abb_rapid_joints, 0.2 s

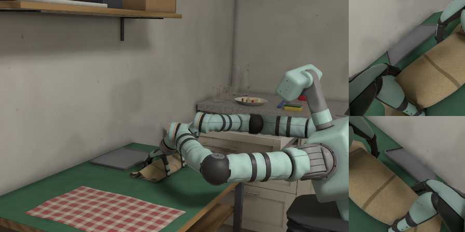R joints 111 23 -66 68 80 -89 100, 695 96 832, 1 18 -98, 100 0 1, 74, tips 13 -2 106, 18 78 105, 4 91 104. L joints 90 70 -54 96 89 -77 75, 695 221 832, 2 -17 -98, -100 0 -2, 72, tips 13 1 106, 18 -79 105, 4 -88 105. Torso joints 72. Base. Camera -64 1600 1369, 44 -87 -20, -89 -46 3
T_ROB_R: MoveAbsJ [111.3,23.2,-65.7,68.3,80.0,-89.4,100.2], vmax, fine, tool0;
T_ROB_R: g_MoveTo 74.1;
T_ROB_R: Set_thumb [12.6,-2.0,105.6];
T_ROB_R: Set_index [17.6,78.3,105.1];
T_ROB_R: Set_middle [4.0,91.0,104.0];
T_ROB_L: MoveAbsJ [90.4,70.4,-53.7,95.8,89.4,-77.4,74.5], vmax, fine, tool0;
T_ROB_L: g_MoveTo 71.6;
T_ROB_L: Set_thumb [12.5,0.9,105.7];
T_ROB_L: Set_index [18.0,-78.6,105.0];
T_ROB_L: Set_middle [4.1,-88.1,104.6];
Set_torso [71.9];
Set_base [0.0,0.0,0.0];

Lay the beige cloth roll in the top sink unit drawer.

T_ROB_R: MoveAbsJ [111.3,23.1,-65.6,67.9,80.6,-89.6,99.9], vmax, fine, tool0;
T_ROB_R: g_MoveTo 58.2;
T_ROB_R: Set_thumb [12.6,11.6,107.5];
T_ROB_R: Set_index [17.6,67.3,105.5];
T_ROB_R: Set_middle [3.0,84.8,105.6];
T_ROB_L: MoveAbsJ [90.4,70.3,-53.8,95.5,90.1,-77.7,74.3], vmax, fine, tool0;
T_ROB_L: g_MoveTo 56.7;
T_ROB_L: Set_thumb [12.5,-11.6,106.7];
T_ROB_L: Set_index [17.5,-66.2,105.0];
T_ROB_L: Set_middle [3.6,-80.6,105.6];
Set_base [-0.2,-0.2,0.0];
